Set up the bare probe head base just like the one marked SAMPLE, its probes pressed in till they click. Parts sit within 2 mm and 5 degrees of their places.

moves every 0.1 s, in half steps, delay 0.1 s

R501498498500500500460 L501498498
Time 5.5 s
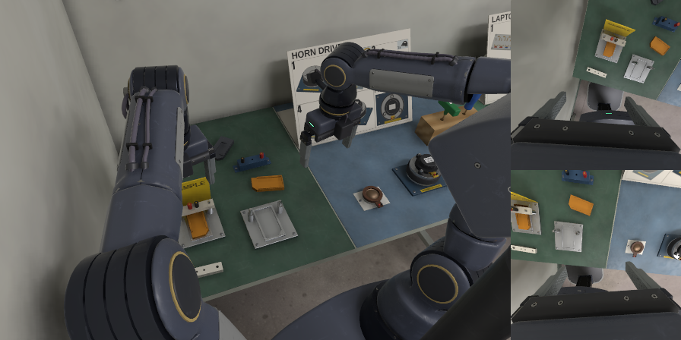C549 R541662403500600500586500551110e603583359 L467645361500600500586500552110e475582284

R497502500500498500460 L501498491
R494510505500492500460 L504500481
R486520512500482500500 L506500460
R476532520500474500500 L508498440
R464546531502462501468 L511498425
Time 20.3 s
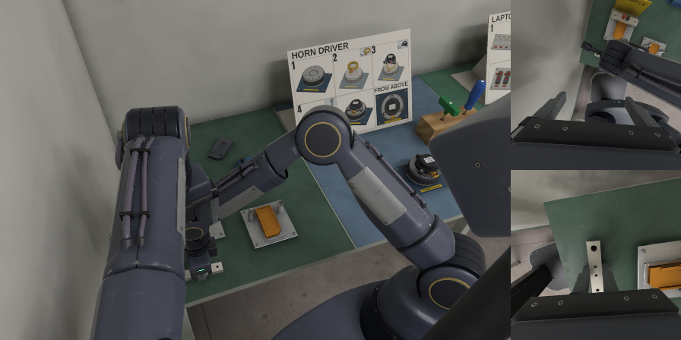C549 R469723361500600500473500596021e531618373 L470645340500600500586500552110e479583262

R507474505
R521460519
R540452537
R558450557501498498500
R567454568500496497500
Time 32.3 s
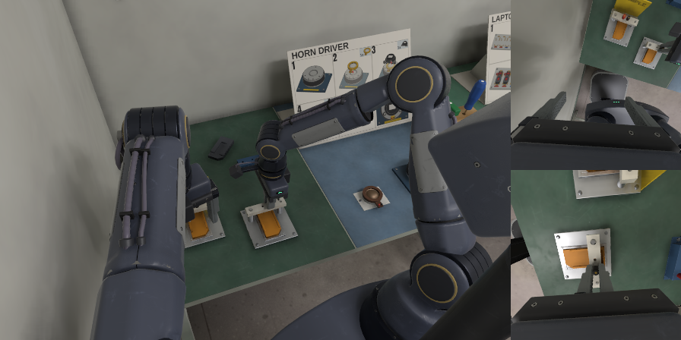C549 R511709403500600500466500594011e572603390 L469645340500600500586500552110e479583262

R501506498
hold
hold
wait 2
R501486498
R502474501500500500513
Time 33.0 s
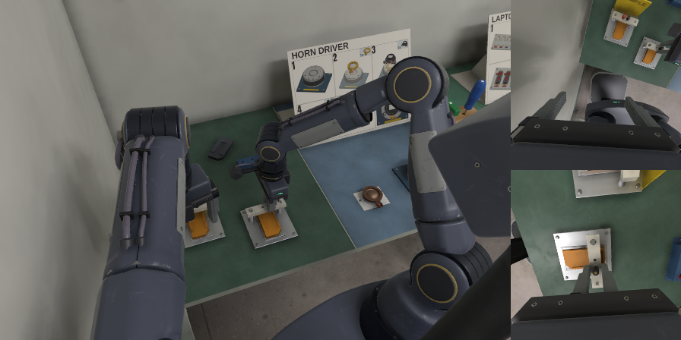C549 R511710403500600500466500594021e572604390 L469645340500600500586500552110e479583262

R500464514
R498464530
R495472560e509514516
R492482585e501530527
R492494599e492540533
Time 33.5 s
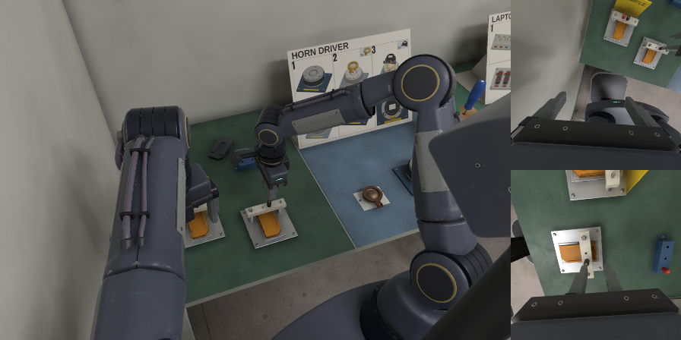C549 R510702410500600500466500594034e575603390 L469645339500600500586500552110e479583262

R491502604e483546535
R492510602e479550534
R492514599e474556533
R491518594e471560531
R492520585e472562527
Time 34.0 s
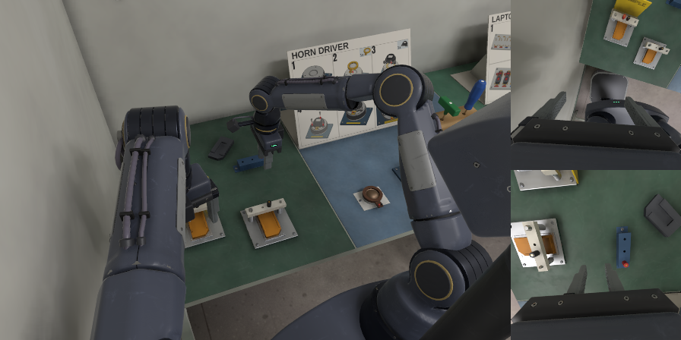C549 R508703437500600499466501594034e570616399 L469645340500600500586500552110e479583262

R494520564
R497518542
R500512522
R500508507
R500504500
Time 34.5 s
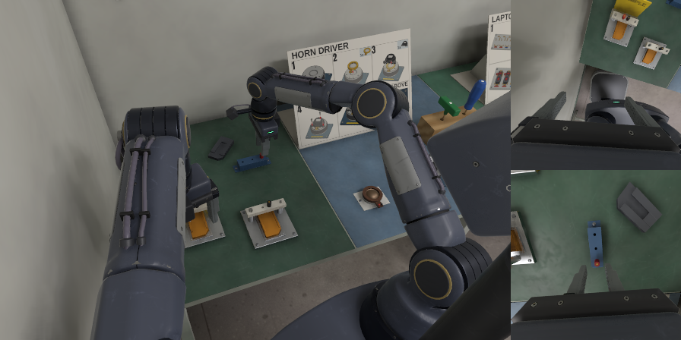C549 R507709453500600499466501594034e565628404 L469645340500600500586500552110e479583262

hold
hold
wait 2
R501510498
R501524498
R501532498
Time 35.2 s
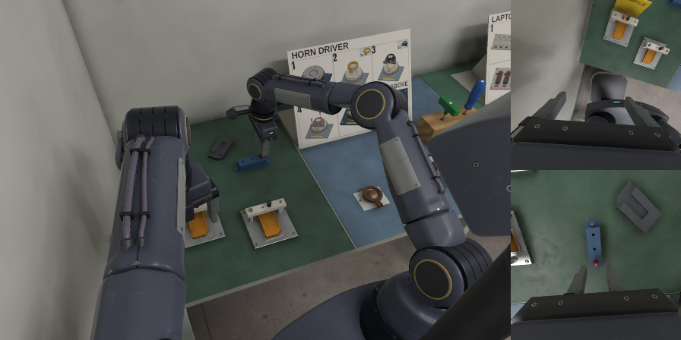C549 R507710453500600500466500594034e564629405 L470645340500600500586500552110e479583262

R500526500502500501466
R501518498
hold
R501500498
hold
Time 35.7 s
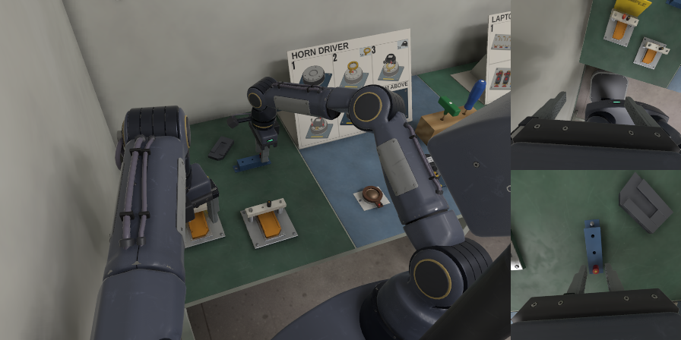C549 R507716453500600500466500594034e564631406 L469645340500600500586500552110e479583262

hold
hold
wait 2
R501488498
R501476498
R500466497
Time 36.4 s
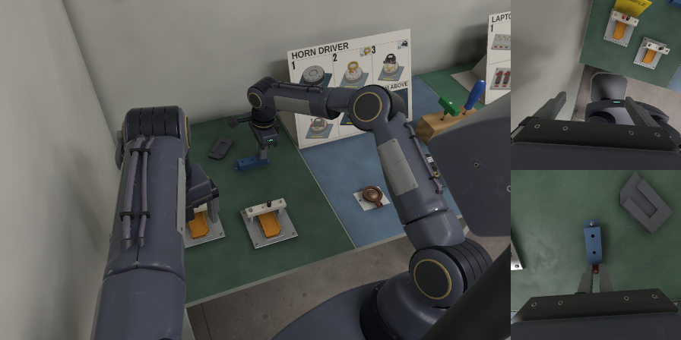C549 R507715453500600500466500594011e564631405 L469645340500600500586500552110e479583262

R501462491
R502464472
R501470450
R501474425
R501476408
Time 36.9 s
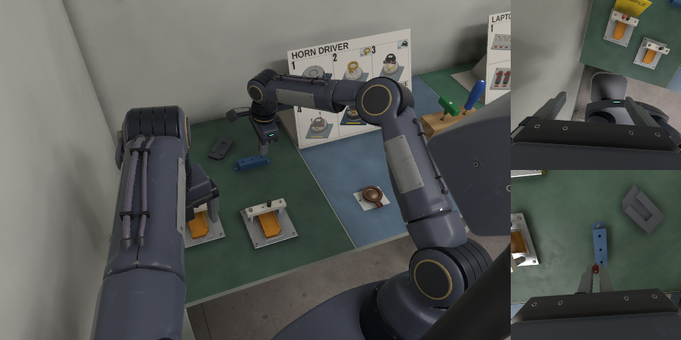C549 R507707448500600500466499594011e567623403 L469645340500600500586500552110e479583262

R501480401
R502484399
R503488395
R505490399
R503492402e508470474
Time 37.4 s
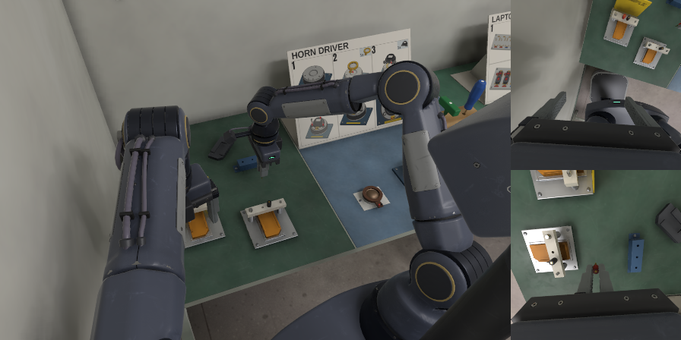C549 R507702422500600501466499594011e571608394 L469645340500600500586500552110e479583262

R501494415
R501498435
R503502458
R502504477
R500502490
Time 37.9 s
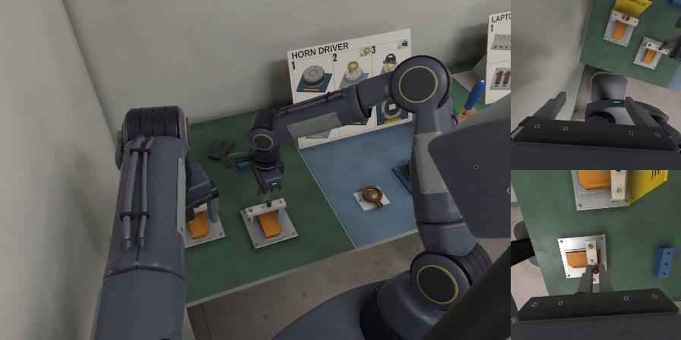C549 R507702402500600500466500594011e572602388 L469645340500600500586500552110e479583262

R501500496
hold
hold
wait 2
R501504498
R503510500
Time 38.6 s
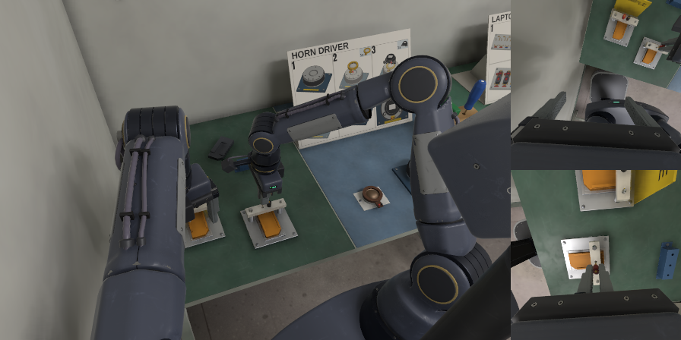C549 R507702401500600500466500594011e572602388 L469645340500600500586500552110e479583262

R503514500
R501514498
R501518498
R501520498
R501518498
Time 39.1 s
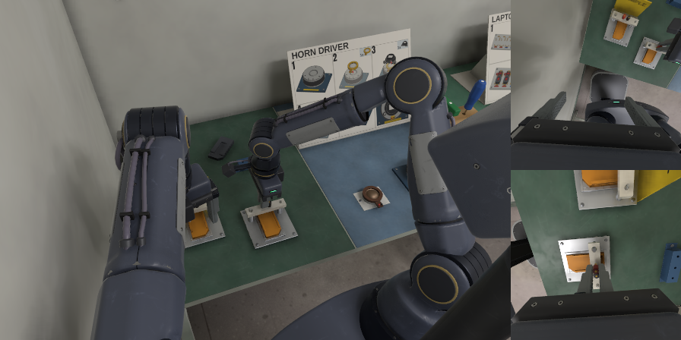C549 R507707401500600500466500594011e571603389 L469645340500600500586500552110e479583262

R501514498
R501514498
R501514498
R501518498
R501522498
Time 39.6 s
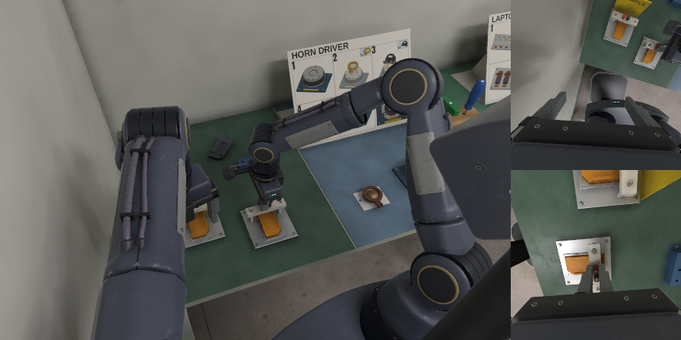C549 R507709401500600500466499594011e570605390 L470645339500600500586500552110e479583262

hold
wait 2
R503508500
R503500500
R503496500
R503492500
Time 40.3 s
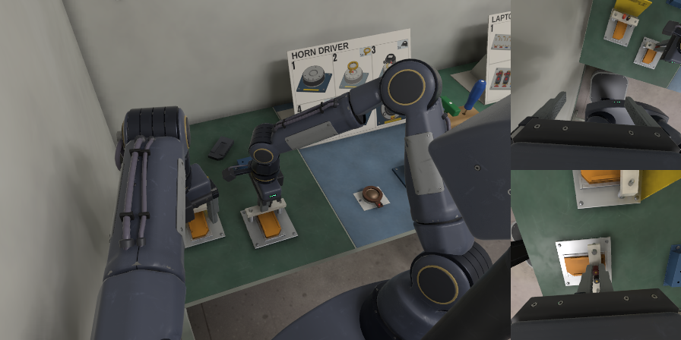C549 R507710401500600500466500594011e569605390 L469645340500600500586500552110e479583262

hold
R501494498501500498500
hold
hold
hold
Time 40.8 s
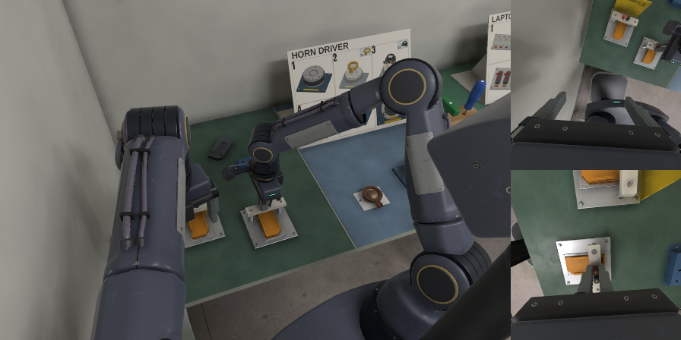C549 R507709401500600500466500594011e569605390 L469645340500600500586500552110e479583262

R503504500
R503508500500500500510
hold
hold
hold
